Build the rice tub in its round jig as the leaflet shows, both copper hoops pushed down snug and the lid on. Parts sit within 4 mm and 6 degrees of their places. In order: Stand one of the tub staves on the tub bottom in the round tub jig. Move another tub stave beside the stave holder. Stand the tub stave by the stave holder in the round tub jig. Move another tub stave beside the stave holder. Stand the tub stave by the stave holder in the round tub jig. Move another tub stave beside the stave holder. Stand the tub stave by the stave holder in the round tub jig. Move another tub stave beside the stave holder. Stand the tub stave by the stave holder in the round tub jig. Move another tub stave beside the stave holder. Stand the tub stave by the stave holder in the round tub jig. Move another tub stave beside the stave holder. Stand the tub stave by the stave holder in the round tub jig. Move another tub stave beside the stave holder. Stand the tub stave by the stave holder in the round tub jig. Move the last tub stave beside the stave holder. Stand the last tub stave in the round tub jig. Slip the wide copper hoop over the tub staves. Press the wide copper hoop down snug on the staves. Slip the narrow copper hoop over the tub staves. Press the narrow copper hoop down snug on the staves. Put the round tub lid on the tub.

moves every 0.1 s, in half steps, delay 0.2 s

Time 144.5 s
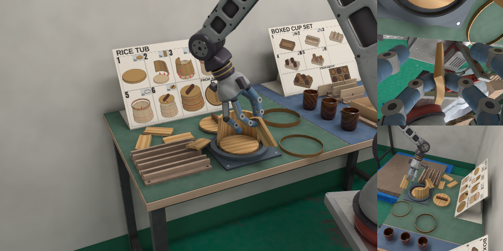C526 R539606470544589491575469559062t518461647i518539647m482510647r482490647e562489424

R527496533526574522500
R525498534523572522500
R525500534519564519500
R523504538515540515500
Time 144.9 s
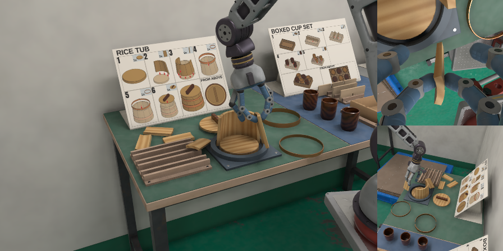C526 R545605478522597491597478504062t518461647i518539647m482510647r482490647e572485423

R517508536510514510500
R507510530506494506500
R501510522503484501500
R499506512502486499500
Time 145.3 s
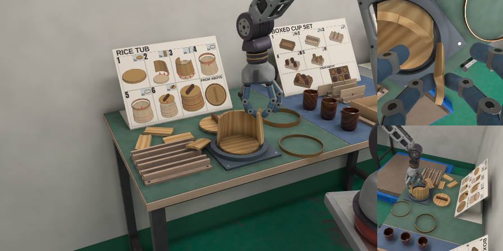C526 R549606486508600497595491471062t518461647i518539647m482510647r482490647e578484424

hold
hold
hold
R501504502498498501500
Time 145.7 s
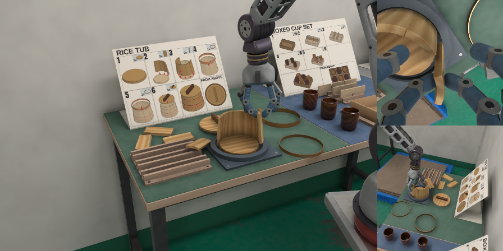C526 R549607489508600499597492479062t518461647i518539647m482510647r482490647e578485425

R500510504499496503500
R499514507502494504500
R499516507502492504500
R499516507501492502500
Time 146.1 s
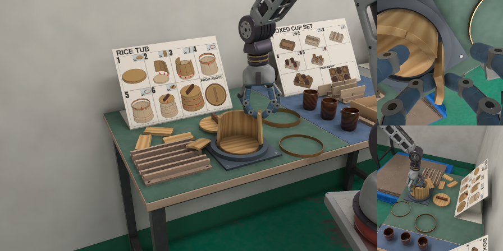C526 R549609489507600499598493481062t518461647i518539647m482510647r482490647e578485426

R498512505500492500500
R500512504500492500500
R500512504500492500500
R499514503
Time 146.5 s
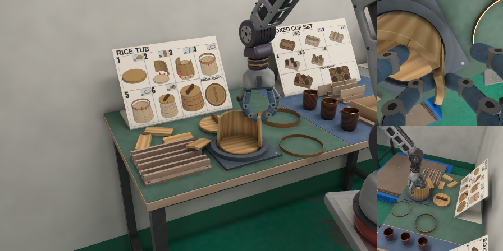C526 R549612491506600500599494487062t518461647i518539647m482510647r482490647e577486428

R498514501500498500500
R500512500
R500508500
R500506500
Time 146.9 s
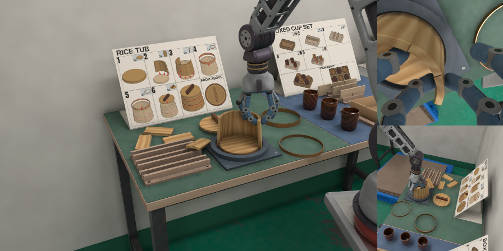C526 R549615491506600500599494490062t518461647i518539647m482510647r482490647e576488430

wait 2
Rm500506500r500494500
Rm500509500r500491500
Rm500510500r500490499
Rm500506500r500494500
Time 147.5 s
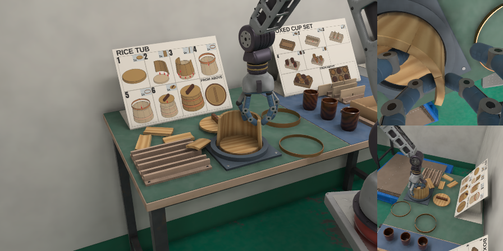C526 R549615491506600499599494490062t518461647i518539647m482512646r482489646e576488431

Rm500499500r500501500
Rm500496500r500504501
Rr500505500
Rm500497500
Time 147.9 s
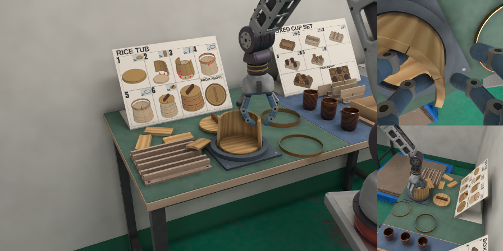C526 R549616491506600500599494490062t518461647i518539647m482518646r482483646e576488431

Rr500502500
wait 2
R500490500t500505500i500495500m500520500r500479500
R500476500t500501500i500499500m500524500r500475500
R496454500501498502500t500497500i500503500m500525500r500474500
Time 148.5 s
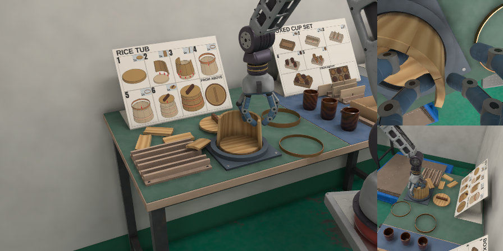C526 R549616491506600500599494490062t518461647i518539647m482515646r482487647e576488431

R489434501499494503500t500492500i500508500m500518500r500482500
R475416500500484504500t500490500i500511500m500514500r500486500
R457408500502474508500t500489500i500512500m500512500r500487500
R436416500505462513500t500488500i500512500m500512500r500488500
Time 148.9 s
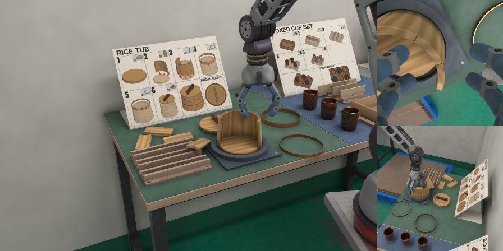C526 R548606491505600500600495492065t518459647i518540647m482540647r482461647e578485426

R417436502504454516500t500488500i500512500m500512500r500488500
R401464501502452517500t500489500i500512500m500512500r500488500
R392492502502450517500t500492500m500509500r500491500
R395524500505450518500i500505499r500494499
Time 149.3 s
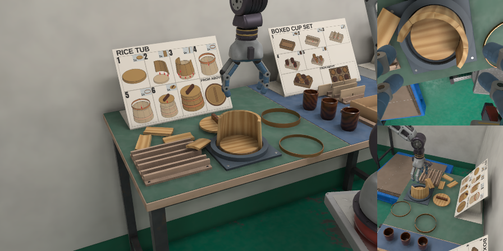C526 R534589492496600503598503519093t518445647i518554647m482554647r482446647e579482418

R403550502505450518500
R417574502505450518500
R433592502503452519500i500501500
R454602502505454518500
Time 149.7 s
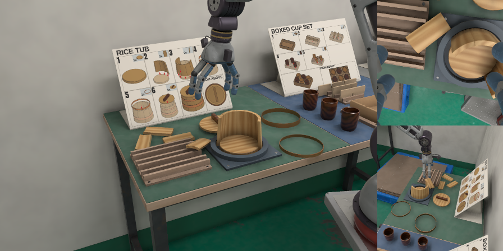C526 R512592492483599502583513554109t518437647i518563647m482563647r482437647e571486423

R469604501504458516500
R484588500502468512500
R494564501502480508500
R498532501
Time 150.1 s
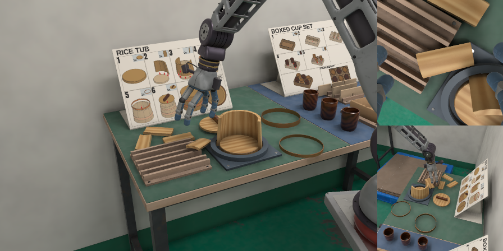C526 R500613492472596497557520579111t518437647i518564647m482563647r482436646e562495434

R500512500501498502500
hold
hold
R502508499501496502500t500498500i500501500m500502499r500499500
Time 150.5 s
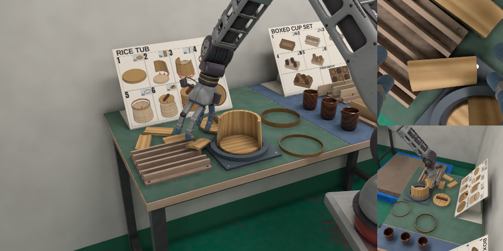C526 R498621492469595495549521585111t518437647i518564647m482563647r482436646e559499439

R503520496501492502500
R502530495500492500500i500501500
R501532493500492500500m500501500
R500528496
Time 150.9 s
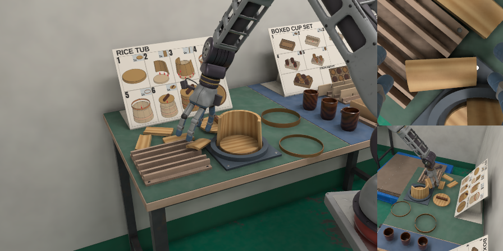C526 R499623492468595494546521586113t518435647i518564647m482564647r482436646e559499440

R501520497
R499512498
hold
hold
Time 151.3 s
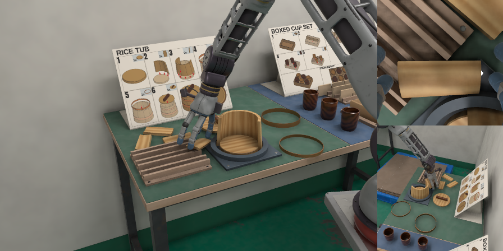C526 R499629491468595493543521588114t518435647i518565647m482565646r482435646e557502442

hold
Rt500505500i500496500m500498500r500512501
Rm500486502
Rt500504500r500512501
Rr500509500
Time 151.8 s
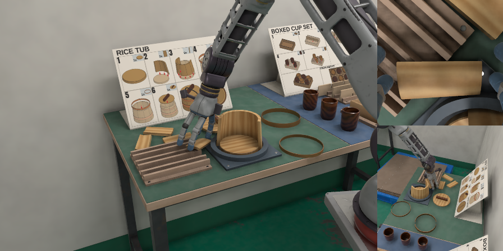C526 R499629490469595494543520588113t518435647i518564647m482566646r482437647e557502442

Rr500509499
Rr500510499
Rr500509500
Rr500508500
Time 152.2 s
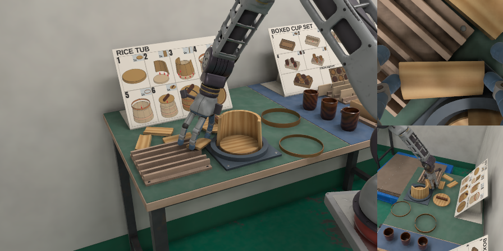C526 R499629490469595494543520588105t518440647i518561647m482559647r482446647e557502442

Rm500492501
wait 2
R500494500
R500486500
R500478500
R500476500
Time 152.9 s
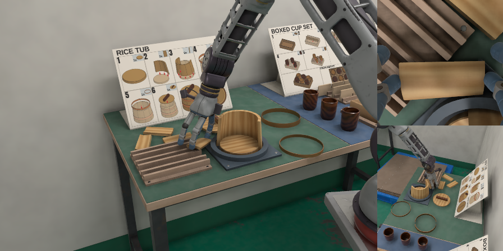C526 R499629490469595493543520588105t518440647i518561647m482559647r482447646e557502442

R500478500
R500482500
R500490500
hold
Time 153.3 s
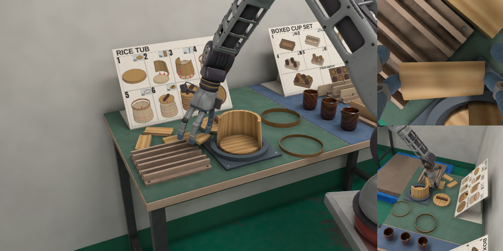C526 R499624490468595493543521588105t518440647i518561647m482559647r482447646e559500440

hold
R495492487502488499500
R489484472504474500500
R484478458508456498500
